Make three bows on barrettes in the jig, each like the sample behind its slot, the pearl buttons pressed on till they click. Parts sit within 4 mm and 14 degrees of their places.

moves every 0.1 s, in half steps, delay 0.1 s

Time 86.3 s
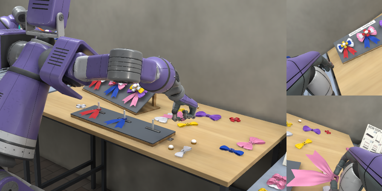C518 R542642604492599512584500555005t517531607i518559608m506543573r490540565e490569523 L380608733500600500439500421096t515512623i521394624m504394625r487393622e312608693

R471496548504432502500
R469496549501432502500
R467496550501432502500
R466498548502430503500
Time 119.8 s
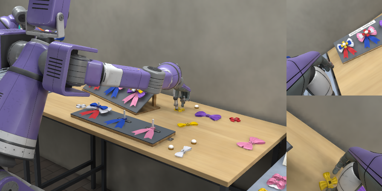C518 R551666710500600500562500578023t515520624i516573626m507544574r490540566e512607620 L380609733500600500439500421096t515512623i521394624m504394625r487393622e312608692

R500512500
R500506500
R500502500
Rt500504500i499496500
Rt500506500i499494500
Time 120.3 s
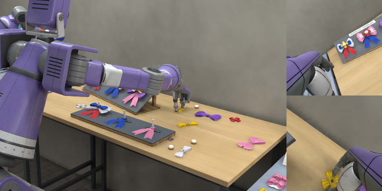C518 R551667710500600500562500578023t515520624i516573626m507544574r490540566e512608620 L380609733500600500439500421096t515512623i521394624m504394625r487393622e312608692

Rt500506500i500493500
Rt500505500i500492499
Rt500504500i501492499
Rt500501500i500496499
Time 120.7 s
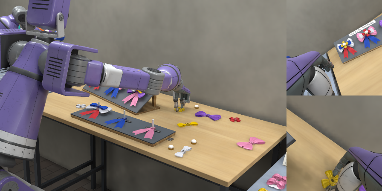C518 R551667710500600501562499578015t515526625i515568626m507544574r490540566e512608620 L380609733500600500439500421096t515512623i521394624m504394625r487393622e312608692

Rm500500499r500500499
hold
Rm500500498r500500498
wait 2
R500490500
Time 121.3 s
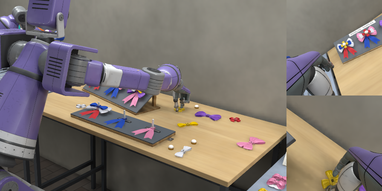C518 R551667710500600500562500578014t515526625i515566626m507544572r490540564e512608620 L380609733500600500439500421096t515512623i521394624m504394625r487393622e312608692

R499474498
R496444500500498500500e513468490
R490420499
R476404496500494500500
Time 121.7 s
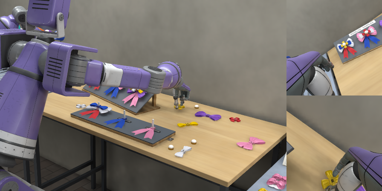C518 R550659710500600500561500579014t515526625i515565625m507544572r490540564e514602618 L380609733500600500439500421096t515512623i521394624m504394625r487393622e312608692

R463400492500490500500
R444412489498486501500
R426422489498484501500
R409440485500480500500e514472473
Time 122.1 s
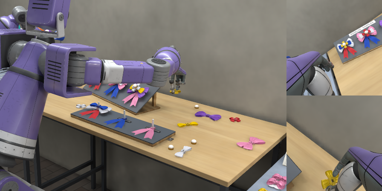C518 R540640708500600500555500583014t515526625i515565625m507544572r490540564e518595612 L380609733500600500439500421096t515512623i521394624m504394625r487393622e312608692

R397454480500476500500e512480469
R389472478499472503500e509488476
R383486479499472503500e505494485
R383498479498472501500
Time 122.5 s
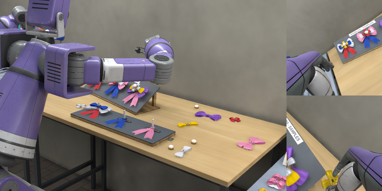C518 R518631704500600500539499592014t515526625i515565625m507544572r490540564e520592606 L380609733500600500439500421096t515512623i521394624m504394625r487393622e312608692

R383506479498472501500
R383512479499472503500
R381514481499472503500
R381518481498472501500e493506520
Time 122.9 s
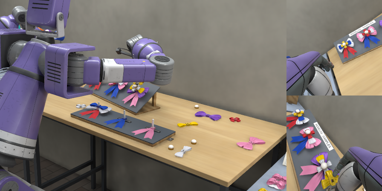C518 R496632700501600500522500598014t515526625i515565625m507544572r490540564e520593607 L380609733500600500439500421096t515512623i521394624m504394625r487393622e312608692

R380520479500470500500e490506527
R383522479500472500500e486512534
R387526479499474503500e482516539
R404532483499478503500
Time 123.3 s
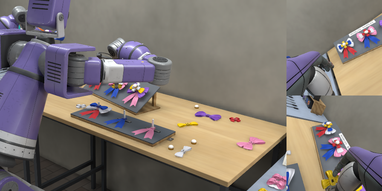C518 R468636695501600500499500600014t515526625i515565625m507544572r490540564e517596614 L380608733500600500439500421096t515512623i521394624m504394625r487393622e312608693

R426536486498482501500
R458534492500490500500
R484530496
R497516499
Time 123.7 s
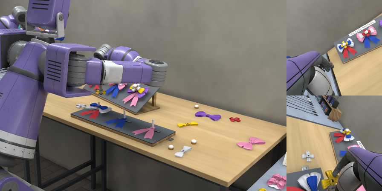C518 R455643693501600500489500599014t515526625i515565625m507544572r490540564e514600618 L380609733500600500439500421096t515512623i521394624m504394625r487393622e312608692

R500504500
hold
hold
R498508489
R497516479
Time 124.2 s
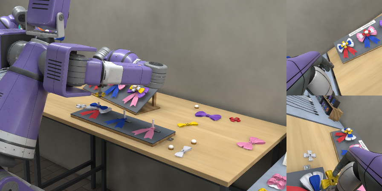C518 R454645692500600500489500599014t515526625i515565625m507544572r490540564e514601618 L380609733500600500439500421096t515512623i521394624m504394625r487393622e312608692

R494518475
R495516480500502500500
R497514488
R500514496
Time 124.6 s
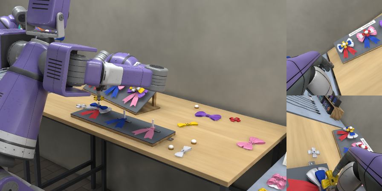C518 R453649687500600500490500599014t515526625i515565625m507544572r490540564e515604615 L380609733500600500439500421096t515512623i521394624m504394625r487393622e312608692

R500512500
R501508502
R500508500
R500510500
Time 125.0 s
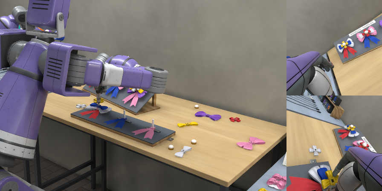C518 R453651687500600500490500599014t515526625i515565625m507544572r490540564e515605615 L380609733500600500439500421096t515512623i521394624m504394625r487393622e312608692

hold
hold
hold
R500510500
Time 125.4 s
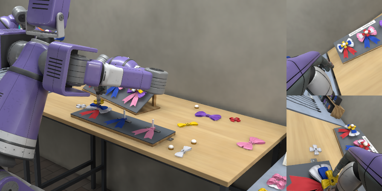C518 R453652687500600500490500599014t515526625i515565625m507544572r490540564e515606615 L380609733500600500439500421096t515512623i521394624m504394625r487393622e312608692

R499518498i500499500
R499514498t500501500
R500504500t500499500i500501500
Rt500498500i500501500
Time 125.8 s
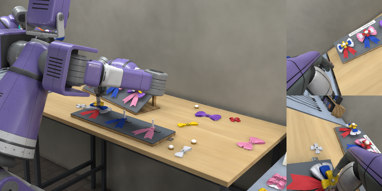C518 R453654687500600500490500599014t515525625i515566626m507544572r490540564e514607614 L380609733500600500439500421096t515512623i521394624m504394625r487393622e312608692

Rt500497500i500503500
Rt500497500i500503500
Rt500495500i500507500
Ri500507500m500500501r500500501
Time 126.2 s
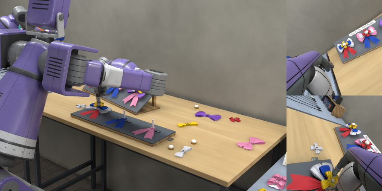C518 R453654687500600500490500599020t515522625i515570626m507544572r490540564e514608614 L380609733500600500439500421096t515512623i521394624m504394625r487393622e312608692

Ri500505500m500500502r500500502
hold
hold
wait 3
R500486500t500505499i500497499e502484503
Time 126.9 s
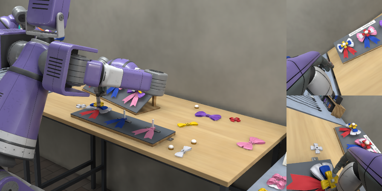C518 R453654687500600500490500599025t515519625i515575626m507544574r490540566e514607614 L380609733500600500439500421096t515512623i521394624m504394625r487393622e312608692

R502472499t501512498i501490498m500500499r500500499
R509452495t500505499i500496499m499500500r500500501
R521438488500498500500t501511498i501490498m500500498r500500498
R541440475500496500500t499495501i499503501m500500501r500500501
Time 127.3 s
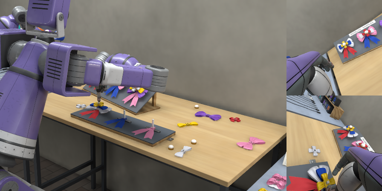C518 R455645686500600500489500599013t515527623i516568624m506544573r490540566e516601613 L380609733500600500439500421096t515512623i521394624m504394625r487393622e312608692

R562454460500494500500t500495501m500500501
R583476448500494500500r500500501
R595496441498494501500e526482377
R604510435498492501500i500501500e515484370
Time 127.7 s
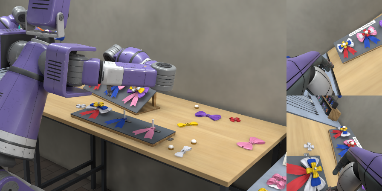C518 R469639677500600500485500599019t515523624i515570625m506544574r490540566e521597600 L380609733500600500439500421096t515512623i521394624m504394625r487393622e312609692

R600514438500492500500
R598518439500494500500
R600520438500494500500
R600520438499492498500
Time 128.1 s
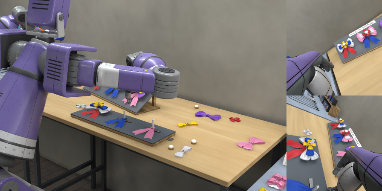C518 R493643662499600501480499598020t515523624i515571625m506544574r490540566e521595567 L380609733500600500439500421096t515512623i521394624m504394625r487393622e312609692

R604520435499492498500
R598520439500492500500
R602520436500492500500
R604520435499492498500
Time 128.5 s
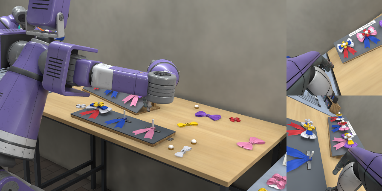C518 R515647648499600501474499597020t515522624i515571625m506544574r490540566e517593552 L380609733500600500439500421096t515512623i521394624m504394625r487393622e312609692

R601520435499492498500
R597522437499492498500
R598524439499492498500
R598524439497492499500
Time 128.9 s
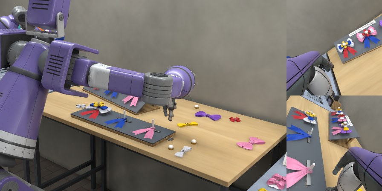C518 R534651636500600500470500595020t515522624i515571625m506544574r490540566e515592548 L380609733500600500439500421096t515512623i521394624m504394625r487393622e312609692

R598524439500492500500
R588526445500492500500e510504520
R574526453499494498500
R551520469499496498500
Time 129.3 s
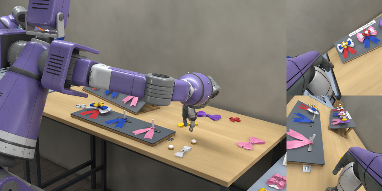C518 R555657623499600501464499593020t515522624i515571625m506544574r490540566e516594551 L380609733500600500439500421096t515512623i521394624m504394625r487393622e312608692

R528520481
R514510492499498498500
hold
hold
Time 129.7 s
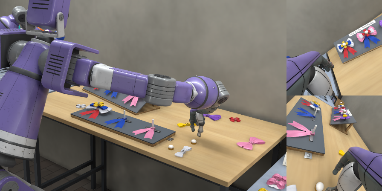C518 R559659620500600500463500593020t515522624i515571625m506544574r490540566e517595553 L380609733500600500439500421096t515512623i521394624m504394625r487393622e312608692

hold
R496506493
R492514486
R489522481
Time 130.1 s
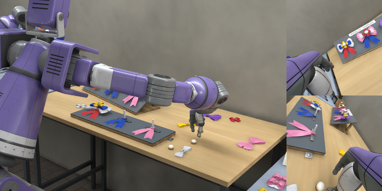C518 R559660619500600500463500593020t515522624i515571625m506544574r490540566e517595553 L380609733500600500439500421096t515512623i521394624m504394625r487393622e312608692

R490524483
R495526487
R496524493
R499518498
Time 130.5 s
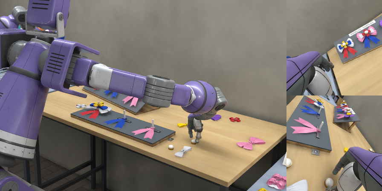C518 R557665616500600500463500593020t515522624i515571625m506544574r490540566e516595550 L380609733500600500439500421096t515512623i521394624m504394625r487393622e312608692

R500512500
R500508500
hold
hold
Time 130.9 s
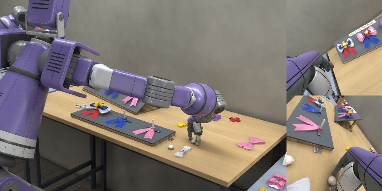C518 R557667616500600500463500593020t515523624i515571625m506544574r490540566e516596551 L380609733500600500439500421096t515512623i521394624m504394625r487393622e312608692

Rt500503500i500498500
Rt500505500i500496500
hold
Rt500505500i500496500
Rt500504500i500496500
Rt500504500i500496500
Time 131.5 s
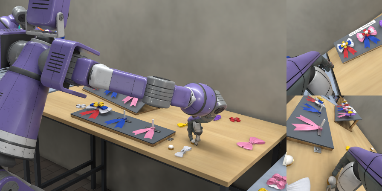C518 R557667616500600500463500593013t515528624i515567625m506544574r490540566e516596551 L380609733500600500439500421096t515512623i521394624m504394625r487393622e312608692

Rt500504500i500495500
Rt500504500i500495500
Rt500501500i500499500
Rt500505498i501495498m500500499r500500499
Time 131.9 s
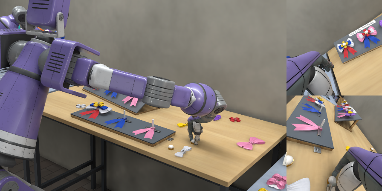C518 R557667616500600500463500593009t515530625i515564626m506544574r490540566e516596551 L380609733500600500439500421096t515512623i521394624m504394625r487393622e312608692

Rt500507498i501493498m500500497r500500497
hold
Rt500508498m500500497r500500497
Rt500505499i500496499m500500497r500500497
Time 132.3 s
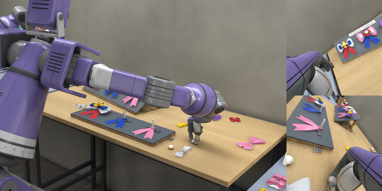C518 R557667616500600500463500593007t515531624i515563625m506544571r490540563e516596551 L380609733500600500439500421096t515512623i521394624m504394625r487393622e312608692

Rm500500497
Rm500500497r500501498
hold
R500498500
R498488501
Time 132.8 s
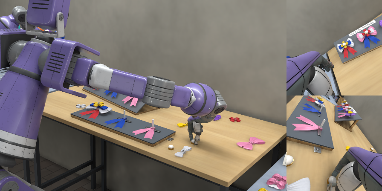C518 R557667616500600500463500593008t515531624i515563625m506544568r490541560e516596551 L380609733500600500439500421096t515512623i521394624m504394625r487393622e312608692

R498472504
R487448510
R471432522
R447430539
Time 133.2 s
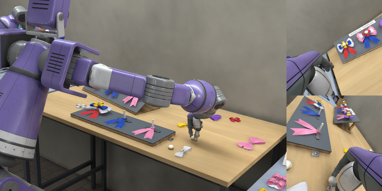C518 R556662617500600500463500593007t515531624i515563625m506544568r490541560e515594549 L380609733500600500439500421096t515512623i521394624m504394625r487393622e312608692

R426442551
R411454565
R404466569
R402478570i501496499
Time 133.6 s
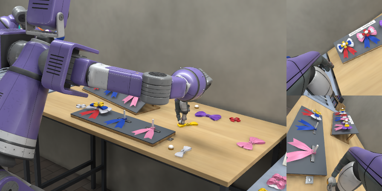C518 R541649627500600500463500593006t515532624i515562625m506544568r490541560e514591546 L380609733500600500439500421096t515512623i521394624m504394625r487393622e312608692

R402484570t501505499i501495499
R402486573t501506499i501494499m500500499r500501499e518502534
R402486573t501507498i501494498m500500498r500501498
R401486571t500506498
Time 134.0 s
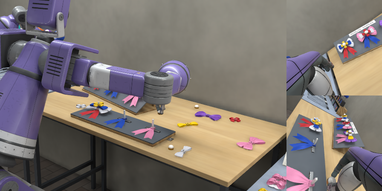C518 R520645643500600500463500593006t515532624i516562625m506544567r490541560e516592550 L380609733500600500439500421096t515512623i521394624m504394625r487393622e312608692

R401488571t500504499i500496499
R399486572m500500501r500500501
R401486571
R401486571m500500502r500499502e517504597
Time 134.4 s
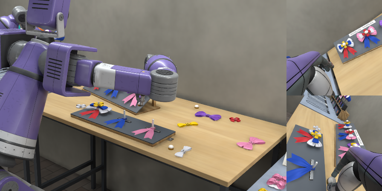C518 R496641660500600500463500593006t515532624i515562625m507544566r490542559e522595569 L380609733500600500439500421096t515512623i521394624m504394625r487393622e312608692

R403486572e512498605
R400488574
R402492570
R402494570
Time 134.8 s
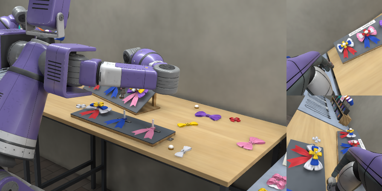C518 R475639676500600500463500593006t515532624i515562625m507544568r490541560e523595592 L380609733500600500439500421096t515512623i521394624m504394625r487393622e312608693

R404500569
R422512556e471504595
R440524543
R469528523
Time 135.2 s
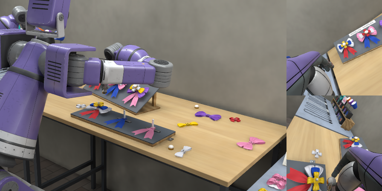C518 R458639688500600500463500593006t515532624i515562625m507544568r490541560e518596610 L380609733500600500439500421096t515512623i521394624m504394625r487393622e312608693

R486528508
R498516501
hold
hold
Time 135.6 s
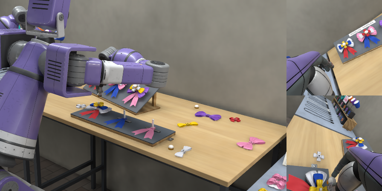C518 R454644691500600500463500593006t515532624i515562625m507544568r490541560e516599615 L380609733500600500439500421096t515512623i521394624m504394625r487393622e312608692

hold
R499508494500502500500
R496516486
R497520483
R498518485
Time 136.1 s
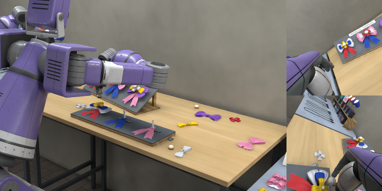C518 R453646690500600500464500593006t515532624i515562625m507544568r490541560e516601614 L380609733500600500439500421096t515512623i521394624m504394625r487393622e312608692

R499516491
R498514497
R500512500
R500510500
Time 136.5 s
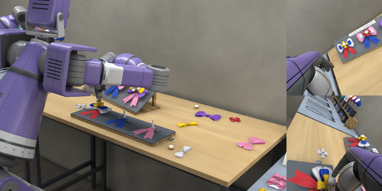C518 R453650688500600500464500593006t515532624i515562625m507544568r490541560e516603612 L380609733500600500439500421096t515512623i521394624m504394625r487393622e312608692

R500510500
R500512500
R499512498
Rt502505499i501494498
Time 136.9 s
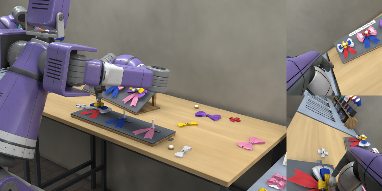C518 R453650688500600501464499593006t515532624i515562625m507544568r490541560e516603612 L380609733500600500439500421096t515512623i521394624m504394625r487393622e312608692

Rt502506499i501493498m500500499r500500499
Ri501492498r500501498
Rt502507498m500500498
R500502500r500501498
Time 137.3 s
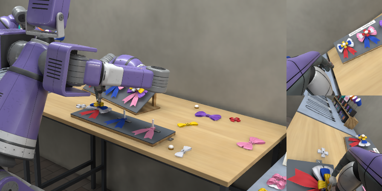C518 R453651688500600501464499593006t515532624i515562625m507544567r490542559e516604612 L380609733500600500439500421096t515512623i521394624m504394625r487393622e312608692

R500494500m500501498
R500482500
R501470502
R503470512
